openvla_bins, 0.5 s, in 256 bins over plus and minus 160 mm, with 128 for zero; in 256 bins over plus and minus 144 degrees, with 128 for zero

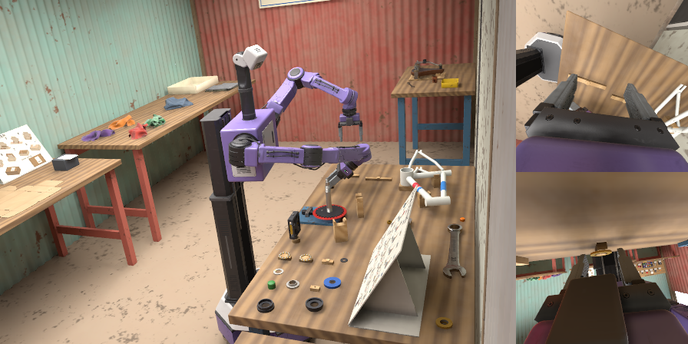R 336 50 2302, -67 66 35, -13 37 -92, 55. L 461 -167 2419, 13 93 35, 97 -4 -24, 86. Base. Camera 933, -13 -93 -35

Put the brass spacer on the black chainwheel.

128 128 129 128 128 128 43 128 128 128 128 128 128 233 128 128 128
